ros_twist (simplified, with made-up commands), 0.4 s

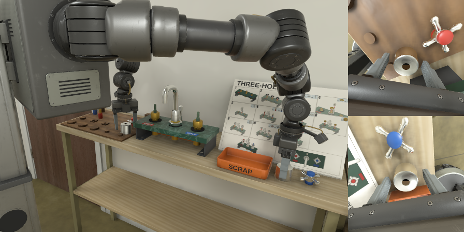R 593 -439 24, 0 0 -100, -94 -34 0, 72. L 385 208 31, 0 0 -100, 94 -35 0, 72. Base. Camera -148 -742 434, 62 72 -31, 76 -65 1

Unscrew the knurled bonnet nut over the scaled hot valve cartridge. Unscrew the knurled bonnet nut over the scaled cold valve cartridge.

right_twist: {linear: {x: -0.016, y: 0.082, z: 0.119}, angular: {x: 0.00, y: 0.00, z: -0.29}}
right_gripper: {position: 0.051}
left_twist: {linear: {x: 0.014, y: -0.020, z: 0.152}, angular: {x: 0.00, y: 0.00, z: -0.33}}
left_gripper: {position: 0.051}
cmd_vel: {linear: {x: 0.000, y: 0.000}, angular: {z: 0.000}}
